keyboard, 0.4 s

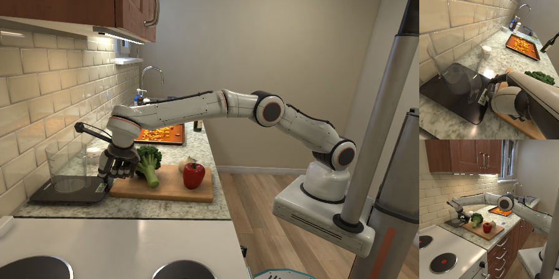R -311 442 724, -24 96 -17, -15 14 98, 0, tips 46 111 134, 41 156 172, 7 57 91, -14 53 84, -31 54 78. Camera 483, 3 32 95, 100 -9 0

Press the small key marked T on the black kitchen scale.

> f5 index -1 0 0
